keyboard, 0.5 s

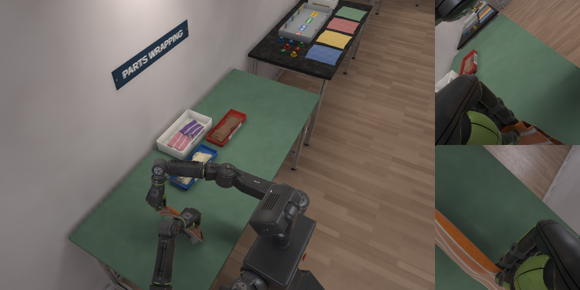R -272 1263 797, 12 97 19, -41 22 -88, 0, tips 15 38 125, 23 49 125, 5 50 125, -13 48 121, -28 49 109. L -109 1263 701, 12 97 19, -54 22 -81, 0, tips 15 -34 124, 20 -48 125, 4 -46 125, -13 -47 121, -28 -49 110. Base. Camera 1407, -1 73 69, 100 1 0

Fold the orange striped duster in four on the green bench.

R> d7 f3 w4 i4 q3 l3 L> d7 f3 w5 i4 l2
